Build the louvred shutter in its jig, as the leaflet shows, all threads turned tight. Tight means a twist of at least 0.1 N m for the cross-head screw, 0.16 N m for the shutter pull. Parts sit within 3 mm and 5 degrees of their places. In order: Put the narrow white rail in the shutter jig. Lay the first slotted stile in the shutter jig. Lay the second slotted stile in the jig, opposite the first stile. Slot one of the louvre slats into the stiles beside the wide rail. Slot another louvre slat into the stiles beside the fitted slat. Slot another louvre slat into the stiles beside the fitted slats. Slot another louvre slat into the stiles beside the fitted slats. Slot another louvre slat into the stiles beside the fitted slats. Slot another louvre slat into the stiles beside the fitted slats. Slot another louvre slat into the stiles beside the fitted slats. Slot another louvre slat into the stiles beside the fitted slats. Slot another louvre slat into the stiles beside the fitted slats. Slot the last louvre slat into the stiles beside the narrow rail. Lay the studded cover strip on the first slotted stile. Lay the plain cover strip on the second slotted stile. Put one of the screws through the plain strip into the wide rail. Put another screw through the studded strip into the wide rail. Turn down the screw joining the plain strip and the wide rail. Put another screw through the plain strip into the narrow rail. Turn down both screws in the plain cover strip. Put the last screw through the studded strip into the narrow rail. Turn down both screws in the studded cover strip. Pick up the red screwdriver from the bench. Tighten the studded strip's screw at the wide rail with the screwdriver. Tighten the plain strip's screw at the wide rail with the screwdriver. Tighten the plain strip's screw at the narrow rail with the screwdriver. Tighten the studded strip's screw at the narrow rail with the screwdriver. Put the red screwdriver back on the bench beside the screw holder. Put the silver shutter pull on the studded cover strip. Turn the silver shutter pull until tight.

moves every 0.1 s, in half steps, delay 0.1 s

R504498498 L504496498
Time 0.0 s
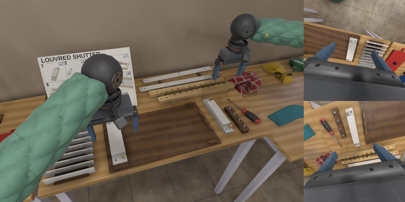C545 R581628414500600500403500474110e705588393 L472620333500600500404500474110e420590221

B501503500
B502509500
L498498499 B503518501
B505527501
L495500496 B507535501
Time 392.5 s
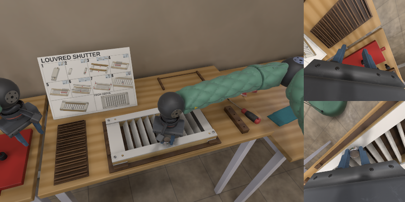C545 R515670359500600500404500529028e636608394 L393648350500600500447500415050e357591228

R502498499500612500500e493502502
R502498499500610500500 Le500496513
R502498499500610500500e493502502
R502498499500610500500 Le500510513
R503498497500612500500e498502501
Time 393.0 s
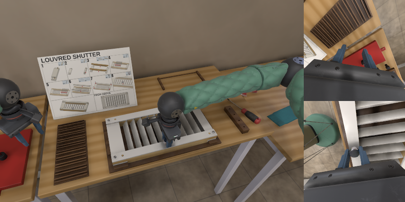C545 R515670359500600500474500597028e636609394 L393649350500600500447500415050e357590228

R503498497500610500500 Le501506511
R503498497500612500500
R503498497500612500500
R503498497500612500500
R503498497500610500500e498502501
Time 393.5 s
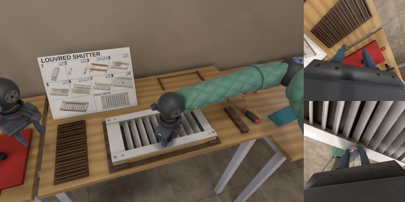C545 R515670359500600500570500572028e636609394 L393648350500600500447500415050e357590228

R503498497500610500500 Le500496513
R503498497500610500500
R503498497500610500500
R503498497498612499500
R503498497500610500500
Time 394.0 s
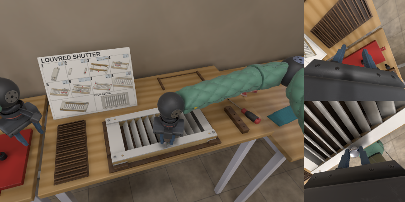C545 R515670359500600500597500478028e636608394 L393648350500600500447500415050e357590228

R503498497500602500500e498506501
R503498497500566500500
R503498497500524500500
hold
hold
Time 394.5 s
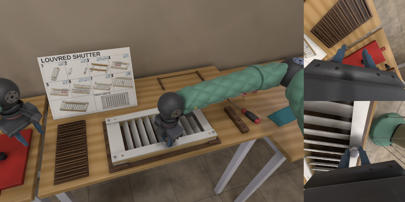C545 R515670359500600500560500420028e636609394 L393648350500600500447500415050e357591228

R503498497500498500512
hold
R502498499
hold
R502498499500492500500
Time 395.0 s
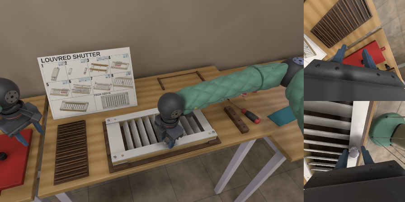C545 R515670359500600500560500420040e636609394 L393648350500600500447500415050e357591228

R502498499500454500500
R502496499500414500500
R502496499500396500500e498498501
R502498499500390500500 Le500492513
R502498499500390500500
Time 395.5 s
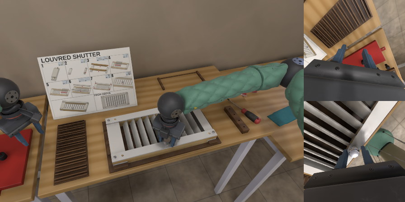C545 R515670359500600500592500461040e636609394 L393648350500600500447500415050e357591228

R501496498500388500500
R503500497500388500500
R502496499499390502500
R502496499500390500500
R502498499500390500500e493502502
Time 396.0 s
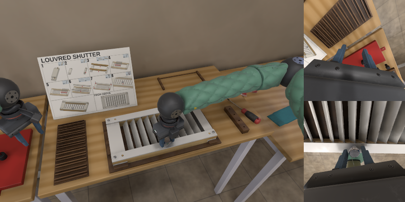C545 R515670359500600500581500559040e636609394 L393648350500600500447500415050e357590228

R502498499500390500500 Le500498513
R502498499500390500500e498498501
R502500499500388500500
R500492500500388500500
R502498499498390499500e498502501
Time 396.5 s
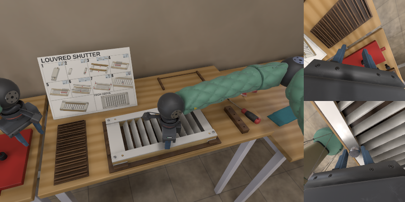C545 R515670359500600501491499600040e636608394 L393648350500600500447500415050e357591228

R502498499500390500500 Le500494513
R502498499500388500500
R502496499499388502500
R503502497498390499500
R502496499500390500500
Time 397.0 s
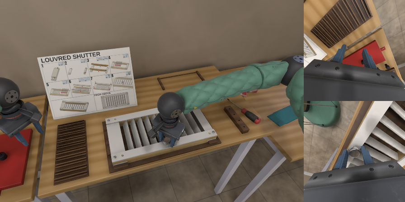C545 R515670359500600500410500544040e636608394 L393648350500600500447500415050e357590228

R501496498500390500500e496502501
R502498499500388500500 Le500500513
R502498499500390500500
R502494499499390502500
R503502497500390500500
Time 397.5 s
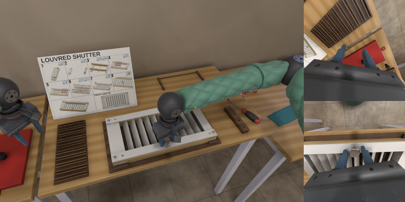C545 R515670359500600500416500446040e636607394 L393648350500600500447500415050e357591228

R502496499500388500500
R501496498500390500500e491500502
R502498499500396500500
R502498499500436500500
R502500499500476500500
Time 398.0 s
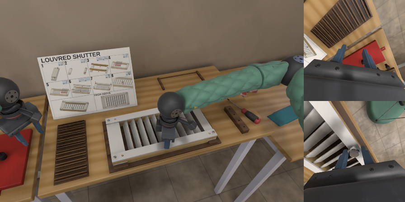C545 R515670359500600500500500400040e636607394 L393648350500600500447500415050e357589228

hold
hold
R502498499500502500460
hold
hold
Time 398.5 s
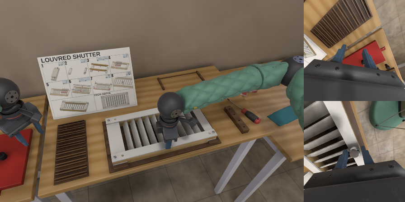C545 R515670359500600500510500401037e636608394 L393648350500600500447500415050e357590228

hold
R502496499500508500500
R502496499500546500500
R502496499502586501500
R502496499502606501500e498508501
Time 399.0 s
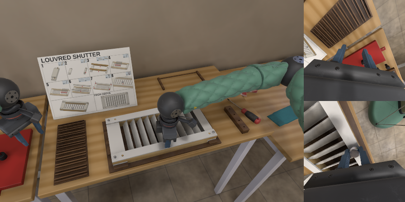C545 R515670359500600500497500400028e636608394 L393648350500600500447500415050e357590228

R502498499500610500500
R502498499500612500500e498502501
R502498499502612501500
R502498499502610501500
R502498499500612500500
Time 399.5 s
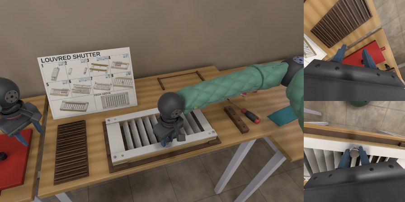C545 R515670359500600500414500449028e636608394 L393648350500600500447500415050e357590228

R502498499500610500500e493506502
R502498499500612500500
R502498499500612500500
R502498499500612500500e493504502
R502498499500610500500
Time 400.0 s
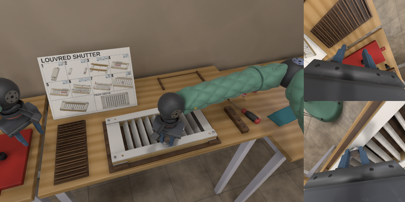C545 R515670359500600500412500548028e636610394 L393648350500600500447500415050e357589228

R502498499500610500500
R502498499500612500500
R502498499500610500500e495502503
R502498499500614500500
R502498499500612500500
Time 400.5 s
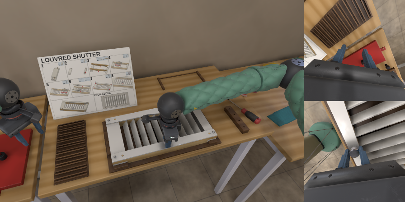C545 R515670359500600500494500600028e636610394 L393648350500600500447500415050e357590228

R502498499500612500500
R503498497500612500500e498508501
R503498497500610500500
R503498497500610500500
R502498499500610500500e498508501
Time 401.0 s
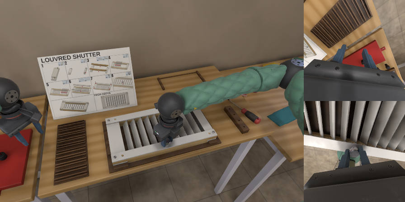C545 R515670359500600500583500556028e636611394 L393648350500600500447500415050e357589228

R502498499500610500500
R502498499500612500500e498506501
R502498499500610500500
R502498499500610500500
R502498499500602500500e496508501
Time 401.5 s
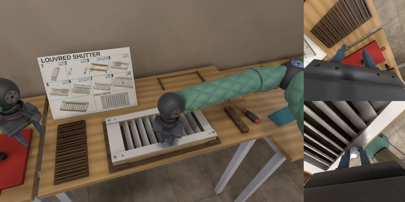C545 R515670359500600500591500458028e636613394 L393648350500600500447500415050e357590228

R502498499500564500500
R502498499500524500500
hold
hold
R502498499500500500512
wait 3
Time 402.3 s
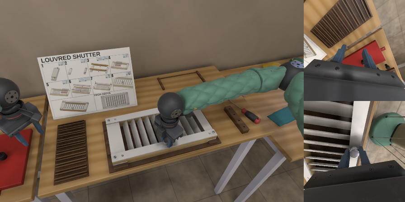C545 R515670359500600500560500420028e636613394 L393648350500600500447500415050e357589228

hold
hold
R503498497500492500500
R503496497500454500500
R502496499500414500500
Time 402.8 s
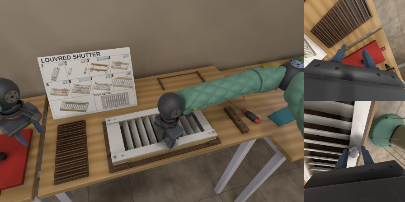C545 R515671359500600500565500424040e636613394 L393648350500600500447500415050e357589228

R502498499500394500500e495496503
R502498499500388500500 Le500498513
R501496498499388502500
R500494500499388502500
R505504497500390500500
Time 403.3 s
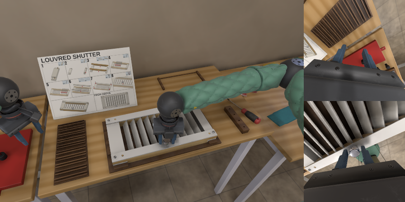C545 R515670359500600500599500512040e636611394 L393648350500600500447500415050e357589228

R502496499500390500500
R501496498500388500500
R502496499499388502500e494496500
R502498499499388502500
R502496499500390500500
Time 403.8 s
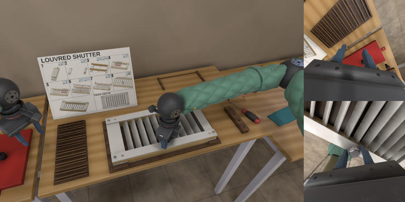C545 R515670359500600500542500591040e636611394 L393648350500600500447500415050e357590228

R502496499500390500500e494500500
R502498499499388502500
R502500499499388502500
R502500499500390500500e495500503
R502496499500388500500
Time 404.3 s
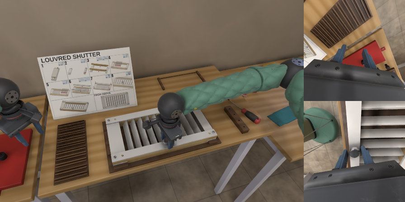C545 R515671359500600500444500583040e636611394 L393648350500600500447500415050e357589228

R502496499500390500500
R502498499500390500500e498500501
R502498499500390500500
R502496499500390500500
R502498499500388500500
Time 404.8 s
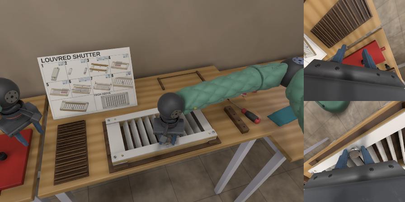C545 R515671359500600500400500496040e636609394 L393648350500600500447500415050e357590228

R502498499500390500500e498500501
R502498499500390500500
R501496498500388500500
R501496498500390500500e495500503
R502498499500392500500
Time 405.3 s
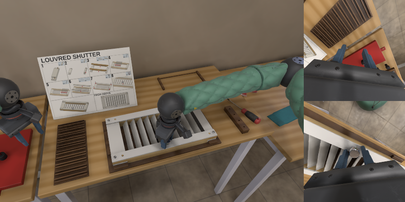C545 R515671359500600500451500413040e636609394 L393648350500600500447500415050e357590228

R502498499500396500500
R503500497500436500500
R502496499500476500500
hold
hold
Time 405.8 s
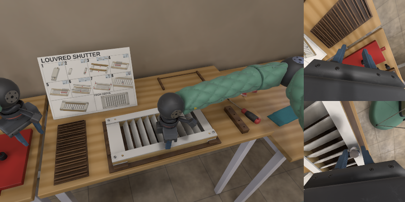C545 R515670359500600500509500400040e636608394 L393648350500600500447500415050e357589228

R502498499499500502460
hold
hold
hold
R501496498500508500500
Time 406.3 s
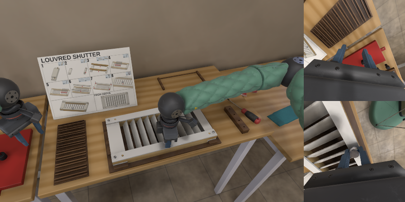C545 R515671359500600500509500400028e636609394 L393648350500600500447500415050e357589228

R501496498500546500500
R502498499500586500500
R502498499500606500500e496508501
R502498499500610500500
R502498499500610500500
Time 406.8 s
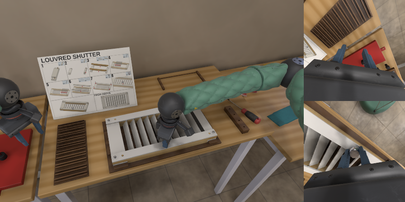C545 R515671359500600500449500414028e636609394 L393648350500600500447500415050e357589228

R502498499500612500500
R502498499500608500500
R502498499500610500500
R502498499500610500500
R502498499500612500500
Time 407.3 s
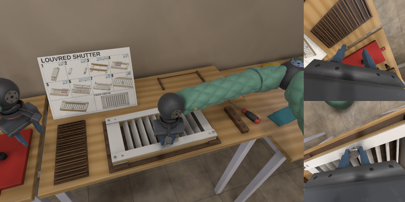C545 R515671359500600500400500499028e636612394 L393648350500600500447500415050e357588228

R502498499500610500500
R502498499500610500500e491488502
R504498499500612500500
R504498499501612498500
R504498499501612498500
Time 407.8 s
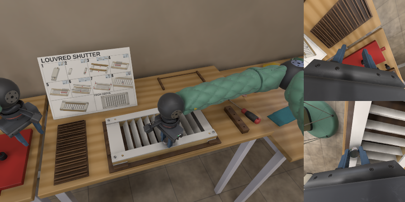C545 R515671359500600500446500584028e636612394 L393648350500600500447500415050e357589228

R502498499500612500500e496510501
R502498499500610500500
R502498499500612500500
R503498497500612500500e496510501
R503498497500612500500
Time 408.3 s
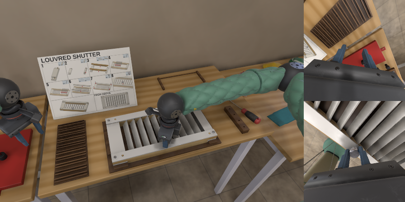C545 R515671359500600500544500590028e636614394 L393648350500600500447500415050e357588228

R503498497500610500500
R503498497500612500500e496510501
R503498497500610500500
R503498497500612500500
R503498497500612500500e496510501
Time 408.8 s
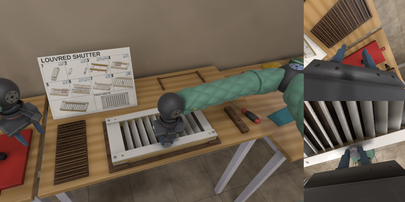C545 R515671359500600500600500509028e636616394 L393648350500600500447500415050e357588228

R503498497500610500500
R501498496500610500500
R501498496500604500500
R501498496500566500500
hold
